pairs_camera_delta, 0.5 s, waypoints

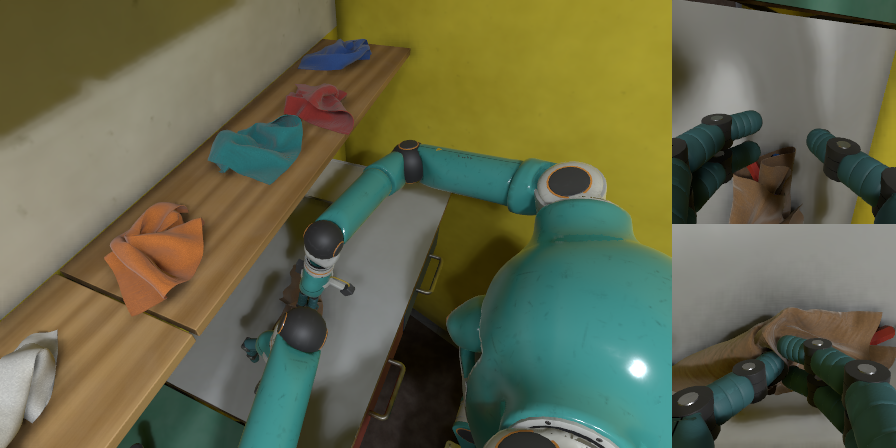R -55 176 909, -14 63 76, -39 68 -63, 0, tips 0 -9 146, 12 4 147, -12 5 147. L -137 273 783, -37 49 79, -83 -56 -5, 30, tips 0 24 145, 12 -22 146, -12 -23 146. Base. Camera 1659, -7 -70 -71

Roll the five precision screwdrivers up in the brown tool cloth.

R: position x=+52 y=+16 z=-14 rotation rx=-1.9 ry=+4.1 rz=-1.2 thumb thumb_x=+0 thumb_y=+7 thumb_z=-3 index index_x=+0 index_y=-6 index_z=-3 middle middle_x=+0 middle_y=-5 middle_z=-2 | L: position x=+0 y=+0 z=+0 rotation rx=+0.0 ry=+0.1 rz=-0.1 grip=+1 thumb thumb_x=+0 thumb_y=+0 thumb_z=+1 index index_x=+0 index_y=+0 index_z=+0 middle middle_x=+0 middle_y=+0 middle_z=+0 | base forward=+0 left=+0 turn_left=+0.0
